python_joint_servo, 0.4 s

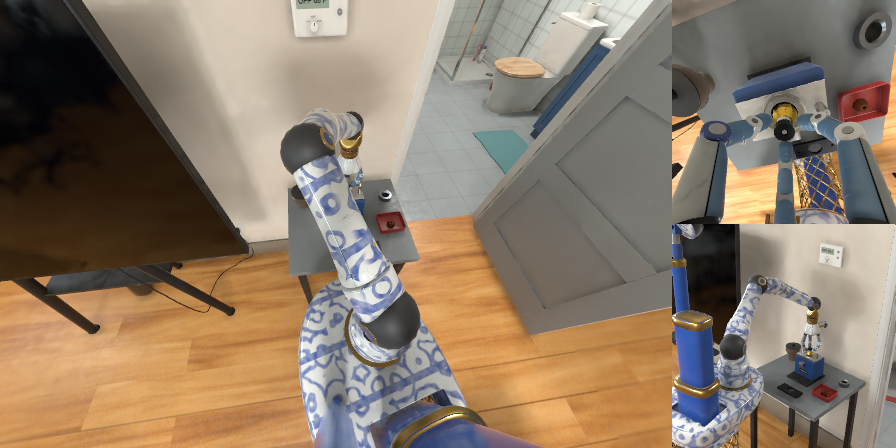R joints -19 51 -51 88 43 63 106, 565 -122 840, -1 0 -100, -85 -52 0, 34, tips 0 -25 146, 21 13 146, -21 14 146. Torso joints 464. Base. Camera 7 127 1476, 53 -19 -83, -34 -94 0
arm.servo_j([-0.327, 0.891, -0.894, 1.537, 0.754, 1.094, 1.842])
arm.gripper.move(0.034)
arm.move_thumb(0.000, -0.025, 0.146)
arm.move_index(0.021, 0.013, 0.146)
arm.move_middle(-0.021, 0.014, 0.146)
torso.move(0.464)
base.move(0.000, 0.000, 0.000)

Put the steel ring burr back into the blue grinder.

arm.servo_j([-0.330, 0.880, -0.901, 1.533, 0.745, 1.106, 1.847])
arm.gripper.move(0.037)
arm.move_thumb(0.000, -0.026, 0.146)
arm.move_index(0.023, 0.014, 0.146)
arm.move_middle(-0.023, 0.013, 0.147)
